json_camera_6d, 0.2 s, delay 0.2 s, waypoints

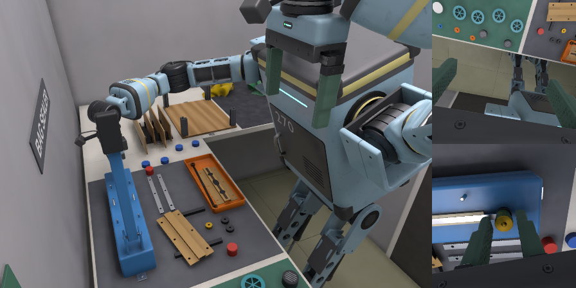R -321 89 1014, 1 85 53, -51 -45 73, 30. L 113 -62 450, 1 85 52, -37 -48 79, 110. Base. Camera 1529, -1 -85 -53
{"right": {"position": [-0.321, 0.089, 1.014], "rotation": [-0.858, 0.280, -0.431, -0.514, -0.452, 0.729], "gripper": 0.030}, "left": {"position": [0.113, -0.062, 0.450], "rotation": [-0.928, 0.206, -0.310, -0.372, -0.483, 0.793], "gripper": 0.110}, "base": [0.000, 0.000, 0.000]}

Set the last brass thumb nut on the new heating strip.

{"right": {"position": [-0.321, 0.084, 1.011], "rotation": [-0.859, 0.278, -0.430, -0.512, -0.455, 0.729], "gripper": 0.030}, "left": {"position": [0.113, -0.062, 0.450], "rotation": [-0.928, 0.206, -0.310, -0.372, -0.483, 0.793], "gripper": 0.110}, "base": [0.000, 0.001, 0.000]}
